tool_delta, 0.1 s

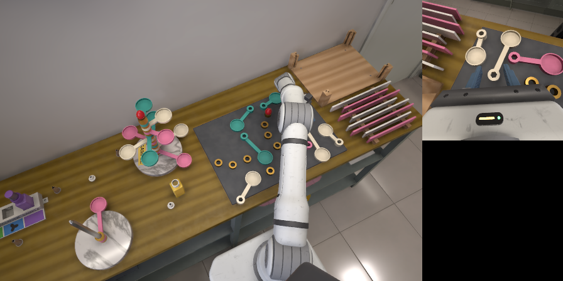R 379 1121 699, 54 71 -46, -65 0 -76, 48. Base. Camera 1193, -4 87 48, 100 5 0

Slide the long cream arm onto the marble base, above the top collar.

R495500505500500500500
